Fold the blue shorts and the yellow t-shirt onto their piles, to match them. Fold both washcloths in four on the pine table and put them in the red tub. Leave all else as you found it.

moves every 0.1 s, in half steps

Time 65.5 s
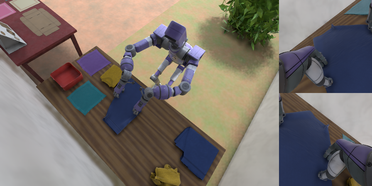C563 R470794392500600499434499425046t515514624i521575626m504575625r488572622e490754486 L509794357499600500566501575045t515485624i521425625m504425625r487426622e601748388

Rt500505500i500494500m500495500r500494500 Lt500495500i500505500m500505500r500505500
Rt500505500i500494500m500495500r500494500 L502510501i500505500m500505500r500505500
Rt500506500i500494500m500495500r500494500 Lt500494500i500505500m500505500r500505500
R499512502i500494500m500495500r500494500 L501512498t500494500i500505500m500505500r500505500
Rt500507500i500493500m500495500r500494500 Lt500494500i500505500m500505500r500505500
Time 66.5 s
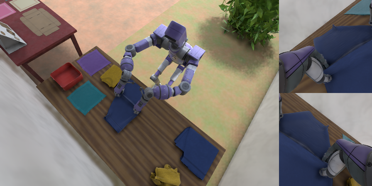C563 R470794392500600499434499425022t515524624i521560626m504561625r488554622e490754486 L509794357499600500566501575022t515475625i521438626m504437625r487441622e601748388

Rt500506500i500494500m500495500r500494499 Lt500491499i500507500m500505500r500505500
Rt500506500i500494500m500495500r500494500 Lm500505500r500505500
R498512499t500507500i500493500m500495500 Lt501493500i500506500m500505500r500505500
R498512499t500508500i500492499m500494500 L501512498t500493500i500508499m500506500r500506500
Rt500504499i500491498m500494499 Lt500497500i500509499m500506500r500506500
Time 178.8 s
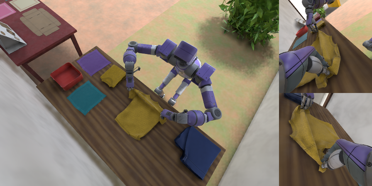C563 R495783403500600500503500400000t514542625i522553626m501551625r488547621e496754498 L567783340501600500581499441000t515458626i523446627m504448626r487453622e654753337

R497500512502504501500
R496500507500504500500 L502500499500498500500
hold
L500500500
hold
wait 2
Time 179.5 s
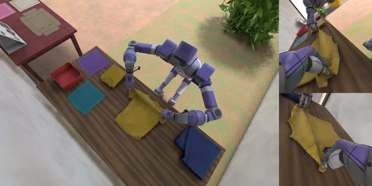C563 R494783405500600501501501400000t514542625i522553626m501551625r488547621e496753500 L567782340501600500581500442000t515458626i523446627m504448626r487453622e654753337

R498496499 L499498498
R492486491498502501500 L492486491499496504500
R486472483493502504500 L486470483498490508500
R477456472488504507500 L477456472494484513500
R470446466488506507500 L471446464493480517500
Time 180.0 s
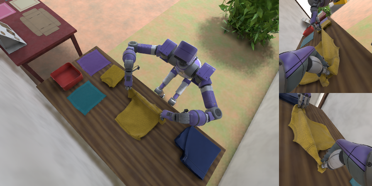C563 R490775400497600494499494400000t514542625i522553626m501551625r488547621e495753497 L563775335494600497586504449000t515458626i523446627m504448626r487453622e653751336

R469440464486506506500 L470442462493480517500e495476496
R468442461485506508500e492486471 L468442459493480517500
R466444461485508508500 L468442459494480519500
R466444459483508508500 L468444459496478520500
R466446459484506506500 L466448459499478518500
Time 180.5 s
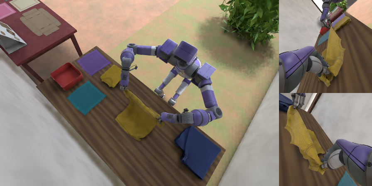C563 R481759388490598481493480402000t514542625i522553626m501551625r488547621e493750488 L554759324479597490593517466000t514458626i523446627m504448626r487453622e651746336

R464446458482504505500 L465446456500480521500
R463446456480506504500 L464446454500480521500
R465450456482506505500 L466450454503480520500
R465450456482506505500 L466450454503478520500
R463450456482506505500 L466450454500478521500
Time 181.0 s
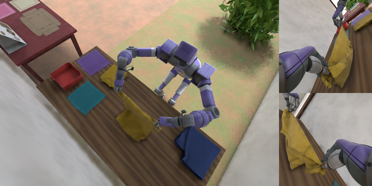C563 R471745376485593466490464407000t514542625i522553626m501551625r488547621e492748478 L544745311463592486593535485000t514457626i523446627m504447626r487453622e644744335

R464448454479506506500 L464448452502480521500
R464448454479506506500 L464450452502480521500
R463450456482506505500e503482461 L464450454502478521500e475482501
R465448456482506505500e503476461 L465446456502478521500
R468446459482506505500e506482460 L469446457501480519500
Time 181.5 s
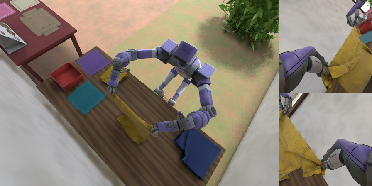C563 R461730363479585451487448416000t514542625i522552626m501551625r488547621e493744466 L533731298450584480585552503000t514457625i523446627m504447626r487453622e636739336

R468444459480504504500e508484459 L468446459501480519500
R468444459480504504500 L468442459498482520500
R468442461482506505500 L470442462496486520500
R469442464482506505500 L472440462497486518500
R472440467482504505500 L473442465497486518500
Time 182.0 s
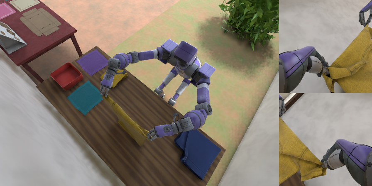C563 R452714352474574438486434426000t514542625i522552626m501551625r488547621e496737454 L525714287439574472574566515000t514457625i523446627m504447626r487453622e626733338

R479450473484502504500 L477450472495490515500
R485466481491502503500 L485466481497492510500
R492484491496502501500 L492484491
L499494498498498501500
hold
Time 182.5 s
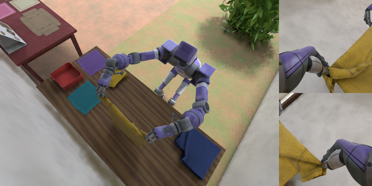C563 R449708348473570434486429431000t514542625i522552626m501551625r488547621e499732447 L522708283436570467569570516000t514457625i523446627m504447626r487453622e620729340

hold
L500502500
hold
hold
hold
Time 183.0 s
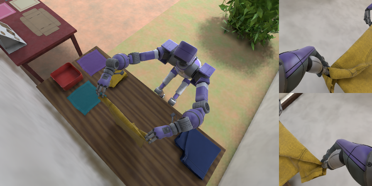C563 R449708348473570434486429431000t514542625i522552626m501551625r488547621e499732447 L522708283436570467569571516000t514457625i523446627m504447626r487453622e620729340

hold
hold
hold
hold
hold
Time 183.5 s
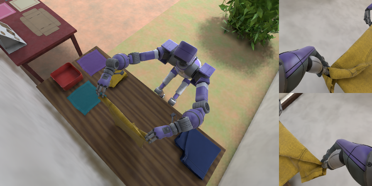C563 R449708348473570434486429431000t514542625i522552626m501551625r488547621e499732447 L522708283436570467569570516000t514457625i523446627m504447626r487453622e620729340

hold
hold
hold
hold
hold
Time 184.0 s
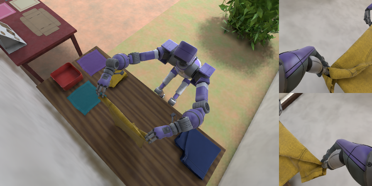C563 R449708348473570434486429431000t514542625i522552626m501551625r488547621e499732447 L522708283436570467569570516000t514457625i523446627m504447626r487453622e620729340

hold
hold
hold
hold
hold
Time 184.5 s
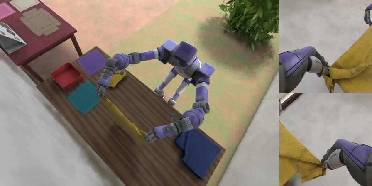C563 R449708348473570434486429431000t514542625i522552626m501551625r488547621e499732447 L522708283436570467569570516000t514457625i523446627m504447626r487453622e620729340

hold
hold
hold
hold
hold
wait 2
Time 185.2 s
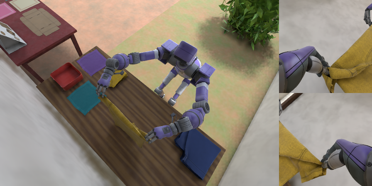C563 R449708348473570434486429431000t514542625i522552626m501551625r488547621e499732447 L522708283436570467569570516000t514457625i523446627m504447626r487453622e620729340

R486498490 L488512490
R475496480499502502500 L477526481
R477500479 L474540482
R487506488502500501500 L484548491501502498500
R504524507506500500500 L502552509502504494500
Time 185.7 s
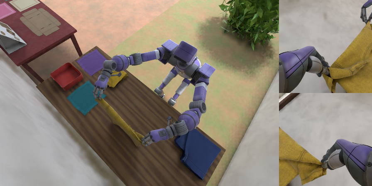C563 R445708345472570435486430430000t514542625i522552626m501551625r488547621e503727441 L517716280437570468570570516000t514457625i523446627m504447626r487453622e615732341

R520546525511502497500 L520552525501506490500e548530479
R526558533513500498500 L528552533501508488500e556530479
R533560537513498498500 L531550536504510487500
R535558537514496496500e478538560 L532546534502514486500
R534554539516494494500 L532544534501518484500
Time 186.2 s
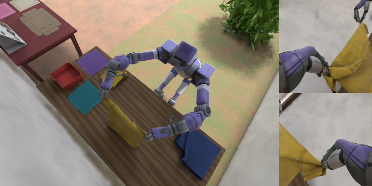C563 R452723353474578443485438423000t514542625i522552626m501551625r488547621e495740455 L524730289443577474578562511000t514457625i523446627m504447626r487453622e628740337

R536552542517494492500 L533542537501518482500
R538550542516494494500 L532538539501518482500
R541548545518492495500 L534540539501518482500
R543546546518492495500 L534538541501518484500
R543546546516494494500 L534536539501518484500
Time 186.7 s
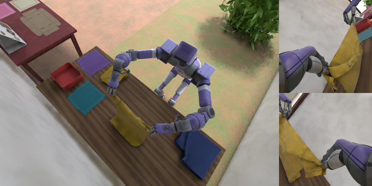C563 R463736365480587454487452413000t514542625i522552626m501551625r488547621e493746468 L534742300452586482588548497000t514457625i523446627m504447626r487453622e636744336

R542548548516494494500 L534538539501518482500
R540546547518494495500 L534536539501518482500
R539546545519494493500e500502542 L530538538501518482500e521502500
R538548542519494493500 L529538536501518482500e519498499
R535548537516492494500 L528538533501518482500
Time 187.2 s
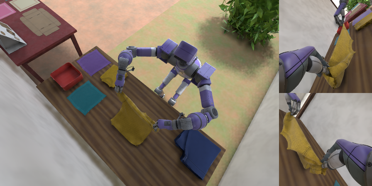C563 R474750378486594468490466406000t514542625i522552626m501551625r488547621e492749480 L543752311465593490593533482000t514456625i523446627m504446627r487453622e643746335

R532548534516492494500 L525538528501518482500
R529546529518494495500 L522538525501518484500t506462481
R522548525518494495500 L517542520501516484500
R517548520516494494500 L512542516501516482500
R513554514516494494500 L507546512501518482500
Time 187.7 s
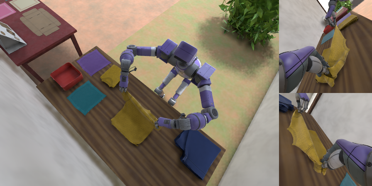C563 R481763387492598482495482402000t514542625i522552626m501551625r488547621e493752486 L549764317479598495593518467000t514456625i523446627m504446627r487453622e643748335

R507552506516494496500 L502548507501518484500
R497556497516494496500 L496552499501518484500
R487556486514492494500e499506475 L487554488503518484500
R478560475512492493500e500510465 L476558476503520484500
R471556471510492495500 L472558469502518486500
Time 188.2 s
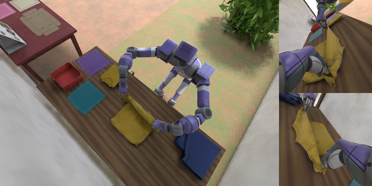C563 R480779385498600495501495400000t514542625i522552626m501551625r488547621e493755480 L547778315493600499587505451000t514456625i523446627m504446627r487453622e631750336

R476546474507494496500 L474546474501514488500
R483532480505496497500 L482532482500510492500
R490516491 L490516491
R497506497502500501500
L501500498498500499500
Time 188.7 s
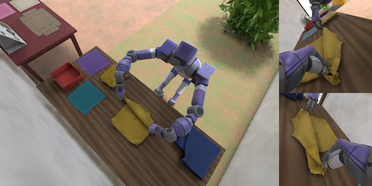C563 R476786381500600500504500400000t514542625i522552626m501551625r488547621e493757473 L543786311499600501583501445000t513456625i523446627m504446627r487453622e618749339

R500498500499500502500
hold
hold
hold
hold
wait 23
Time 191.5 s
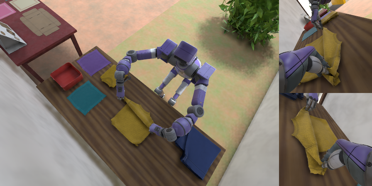C563 R476786381499600500504500400000t514542625i522552626m501551625r488547621e493757473 L543786311500600500583500445000t513455625i523446627m504445627r487453622e618749339

hold
hold
hold
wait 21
R503512503 L503512503
R506522508 L507522506
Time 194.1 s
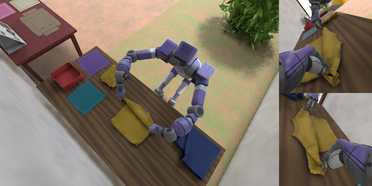C563 R476787381499600500504500400000t514542625i522552626m501551625r488547621e493757474 L544787312500600500583500445000t512455625i523447626m504445627r487453622e619750339

R511522514 L511524512
R517516520500498500500 L517518520500502500500
R525514528 L524514526
R530508534500496500500 L528508531500504500500e551510490
R532506534 L532504534
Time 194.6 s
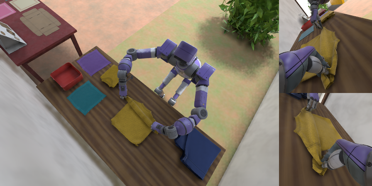C563 R481791387499600499506499400000t514542625i522552626m501551625r488547621e494759482 L549791317500600500582500443000t512455625i523447626m504445627r487453622e629755337

R531504536501496498500 L533502537500504500500
R532502534 L533502537
R530500534 L532502534
R530500534 L530500532502504499500
R530500534 L530500532
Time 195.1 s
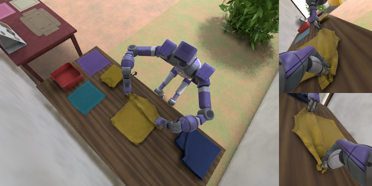C563 R490792397500600499507499400000t514542625i522552626m501551625r488547621e495759493 L557792327500600499581500441000t512455625i523447626m504445627r487453622e642757336

R530502534e506484535 L530500534500504500500
R528500531 L528500531
R522500525 L522500525
R514500517 L514502517502502501500
R508500509 L508502509
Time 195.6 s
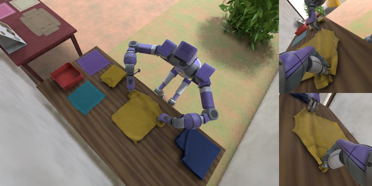C563 R496792404500600499507500400000t514542625i522552626m501551625r488547621e497756501 L564792334500600499580500439000t512455625i523447626m504445627r487453622e650758337

hold
L500498500501500498500
hold
hold
hold
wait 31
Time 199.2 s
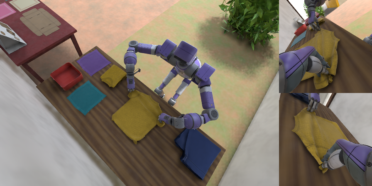C563 R497792405500600500507500400000t514542625i522552626m501551625r488547621e497756502 L564792335500600500579500439000t512455625i523447626m504445627r487453622e650758337

R501494498500498500500 Lt507464482i496522490
R502488499500494500500 Lt506477490i497512494m500507495r500493501
R506482495500492500500 Lt503503499i498494499m500493498r499484501
R507476492502492501500 Lt503519500i499483500m500487499r499477501
R510474488502490501500 L502498499t504525499i499482499m501487498r500483500
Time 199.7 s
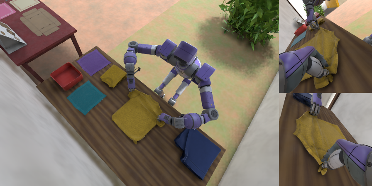C563 R498787403500600500513500401000t514542625i522552626m501551625r488547621e496755499 L564792335500600500579500439012t514463624i521436626m504436626r486435623e650758337

R514474487500490500500 L503498497t502525499i500484499m500486499r501492499
R517472484502488501500 L503498497t500512499i500493499m500493499r501494499
R518472480504486501500 L502496499t500504501i500499500m500497501
R521470477506484502500 L503494497
R529466473508482502500 L506490495
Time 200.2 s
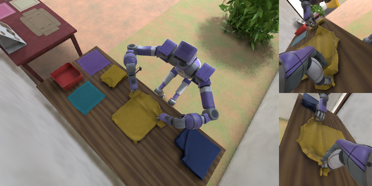C563 R503779398499600503526504404000t514542625i522552626m501551625r488547621e494755490 L565791334500600500579500439038t515480625i521427625m504427626r487427622e651757337

R535466467510482503500 L509488492t500499500
R536468463510482503500 L509486490
R538474463510482503500 L511484491
R538478463510482503500e500480431 L511482491
R538488463509484505500 L512480489
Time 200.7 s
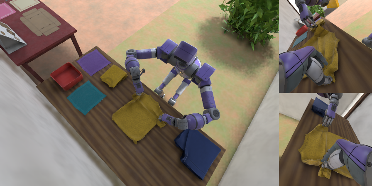C563 R513772389494599512542513410000t514543625i522552626m501551625r488547621e493752471 L568786331500600500579500439037t515479625i521427625m504427626r487426622e652756337

R537496465509484505500 L514476489499498502500e513484500
R537504465509484505500 L518470489500496500500
R538508463508484507500 L523466486500494500500
R538512463508484507500 L526462483500492500500
R538514463508484507500 L526460483500492500500
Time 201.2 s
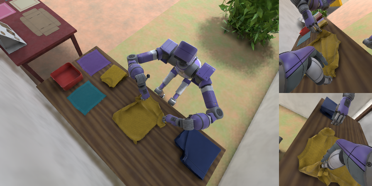C563 R523774379487597519554523419000t514543625i522552626m501551625r488547621e496750454 L574777327500600500582500443037t515479625i521427625m504427626r487426622e656752337

R537516465508484507500 L525460486500494500500
R537520467508484507500 L522464488500494500500
R532520470508486507500 L518474489500494500500
R529520471507488506500 L515482492500494500500
R529522473507488506500 L512486493
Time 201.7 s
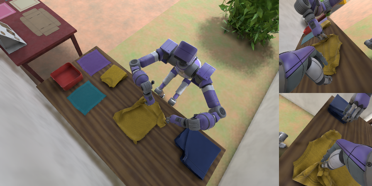C563 R532779371478594524563533429000t514543625i522553626m501551625r488547621e502749440 L579769325499600500585500448037t515479625i521427625m504427626r487426622e660748337

R528524475507490506500 L512488495
R526526476507492506500 L510490495500498500500
R525530478507490506500 L507490496
R523530480507490506500 L507492498500498500500
R520532481505492506500 L507494498500496500500
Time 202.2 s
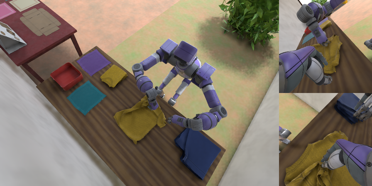C563 R539787365470591528566541438000t514543625i522553626m501551625r488547621e508751430 L581767324500600500586500450037t515479625i521427625m504427626r487426622e661747338

R515526486505494506500
R509518490503494505500
R506510495
hold
hold
hold
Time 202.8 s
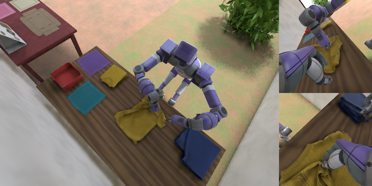C563 R540790363467590529567544441000t514543625i522553626m501551625r488547621e511752427 L582767323499600500587500450037t515479625i521427625m504427626r487426622e662747338

hold
R500500500499500498500t505530485i497483492m503491496r499502501
R498500499497500495500t503512494i499497497m503501498r499507501e493498508
R498500499494500492500t501489499i498512500m501513500r500516501
R500498500492500491500t500480500i496517500m501516499r500518500
R501500498492502491500t501477501i498517500m501515500
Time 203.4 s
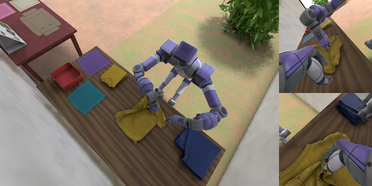C563 R540790363471592525569538439010t515536624i522561625m503562625r487560622e509753429 L582767323499600500587500450037t515479625i521427625m504427626r487426622e662747338

R499500496493502489500t500486500i498510499m501509500r500508499
R501500496491500489500t500496500i499503500r500506499
R501500496491500489500m500501500r500504500
R504500493491500489500
R510500488491500489500
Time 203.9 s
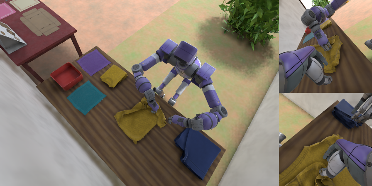C563 R541790361481597518572526436032t515523624i521570625m504570625r487571622e507756433 L582767323499600500587500450037t515479625i521427625m504427626r487426622e662747338

R513502485491500489500
R513500485489500488500
R512498487491502489500
R510494488492502491500
R508484486492504493500
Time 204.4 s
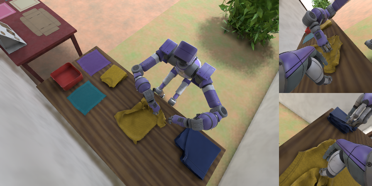C563 R545790357491599509574513433032t515523624i521570625m504570625r487571622e508759433 L582767323499600500587500450037t515479625i521427625m504427626r487426622e662747338

R506474487493504494500
R500466492493506494500
R488460497493508494500
R469452505495510494500
R452446515497512495500
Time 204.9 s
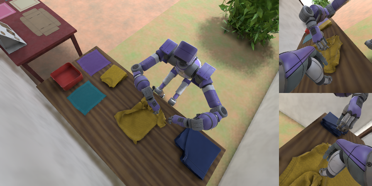C563 R543780355497600504569505428032t515523624i521570625m504570625r487571622e506757435 L582767323499600500587500450037t515479625i521427625m504427626r487426622e662747338

R437446521495512496500e473472534
R429452523495512496500
R427464522496512499500
R428478518495512503500
R428488518494512507500
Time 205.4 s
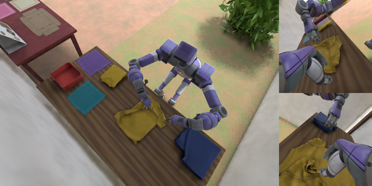C563 R524769361499600499561500421032t515523624i521570625m504570625r487571622e500752444 L582767323499600500587500450037t515479625i521427625m504427626r487426622e662747338

R424492517493512508500
R420494516495512511500
R416494515495512511500
R412494516495510511500e489488530
R412498516493510508500e490488528
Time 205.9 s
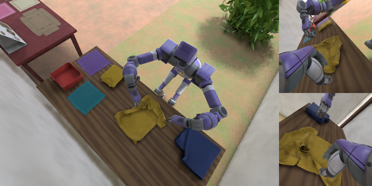C563 R501767365489599494552500414032t515523624i521570625m504570625r487571622e496750453 L582767323499600500587500450037t515479625i521427625m504427626r487426622e662747338

R430500513496508507500
R450500508496506505500
R474498505499504504500
hold
hold
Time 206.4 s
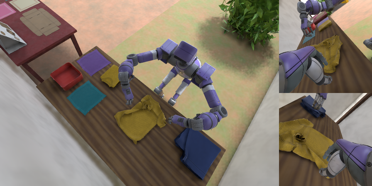C563 R490767367485599492547500412032t515523624i521570625m504570625r487571622e495749456 L582767323499600500587500450037t515479625i521427625m504427626r487426622e662747338

hold
B505500500
B517499499
B532498499
B544497498
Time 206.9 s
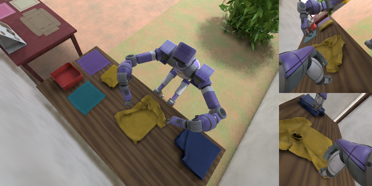C563 R485766363485599492547500412032t515523624i521570625m504570625r487571622e490749451 L577766319499600499587500450037t515479625i521427625m504427626r487426622e657747333

B547497498
B541497499
B526498499
L505496504500500500500
hold
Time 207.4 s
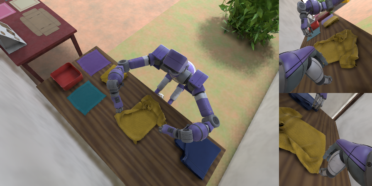C563 R471767350485599493547500412032t515523624i521570625m504570625r487571622e478749439 L562767306500600500586500450037t515479625i521427625m504427626r487426622e643747320

hold
hold
hold
hold
hold
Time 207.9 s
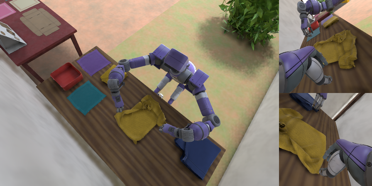C563 R472767351485599492547500412032t515523624i521570625m504570625r487571622e478749440 L564767307500600500586500450037t515479625i521427625m504427626r487426622e644747321

R492512493500496500500
R482526484501490498500
R475542478501486498500
R476550476501484498500
R478556481501482498500
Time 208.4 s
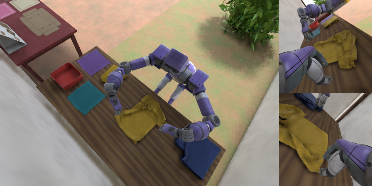C563 R467775347487599492555500416032t515523624i521570625m504570625r487571622e480751434 L564767307500600500586500450037t515479625i521427625m504427626r487426622e644747320

R482558484501482498500
R488558490503488497500
R493558494503492497500
R497548497503494497500
R499534498502496499500
